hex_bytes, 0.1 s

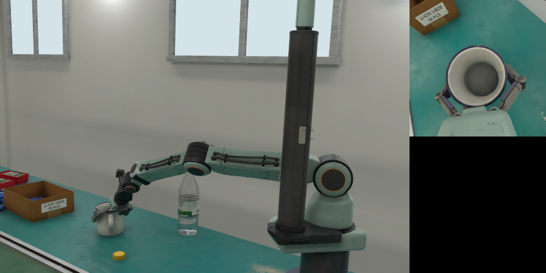R -276 452 1190, -43 71 55, 79 1 61, 92. Camera 498, 1 16 99, 100 -3 0

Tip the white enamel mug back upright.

800800782800800800000
